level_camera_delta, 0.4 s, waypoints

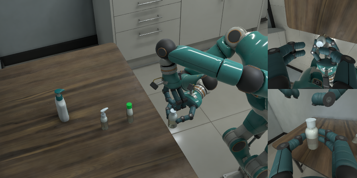R 114 1033 1007, -69 16 -71, -72 -1 69, 30, tips 0 -24 145, 12 22 146, -12 23 146. L 114 956 986, 14 95 -28, -42 31 85, 33, tips 0 25 128, 12 -25 130, -12 -25 130. Camera 1202, -3 66 75, 100 4 0

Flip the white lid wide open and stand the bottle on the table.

R500499500500500500485t500521492i500484495m500483494 L498503503497499497501t500502501i500500500m500500500
